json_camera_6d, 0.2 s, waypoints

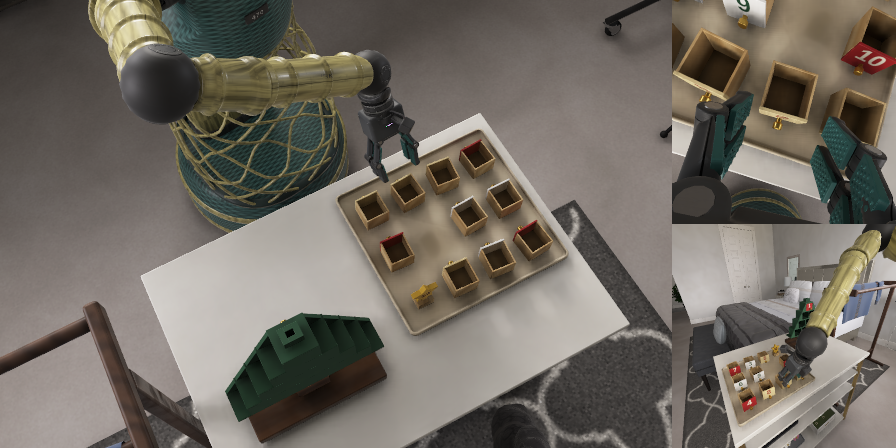R 127 -131 1591, 27 71 65, -85 49 -17, 66. Base. Camera 1491, -6 -41 -91
{"arm": {"position": [0.127, -0.131, 1.591], "rotation": [0.441, 0.509, -0.739, -0.855, 0.489, -0.173], "gripper": 0.066}, "base": [0.000, 0.000, 0.000]}

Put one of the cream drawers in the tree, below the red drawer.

{"arm": {"position": [0.128, -0.131, 1.594], "rotation": [0.442, 0.510, -0.738, -0.853, 0.492, -0.171], "gripper": 0.066}, "base": [0.000, 0.000, 0.000]}
